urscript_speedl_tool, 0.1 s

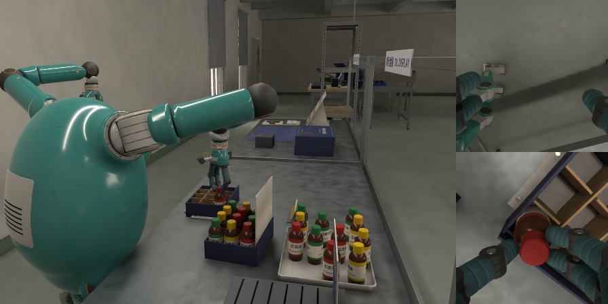R -35 448 1269, 0 100 1, -52 -1 85, 22, tips 0 -20 145, 12 20 146, -12 19 146. L -586 271 1630, 0 100 0, 59 1 81, 90, tips 0 54 146, 12 -53 147, -12 -53 147. Base. Camera 558, 0 24 97, 100 2 0

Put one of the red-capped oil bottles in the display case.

speedl(in_tool([0.000, 0.000, 0.000, 0.00, 0.00, 0.00]), a=5) # right
rq_move(187) # right
set_thumb([0.000, 0.000, 0.000]) # right
set_index([0.000, 0.000, 0.000]) # right
set_middle([0.000, 0.000, 0.000]) # right
speedl(in_tool([0.000, 0.000, 0.000, 0.00, 0.00, 0.00]), a=5) # left
rq_move(73) # left
set_thumb([0.000, 0.000, 0.000]) # left
set_index([0.000, 0.000, 0.000]) # left
set_middle([0.000, 0.000, 0.000]) # left
set_base([0.000, 0.000, 0.00])
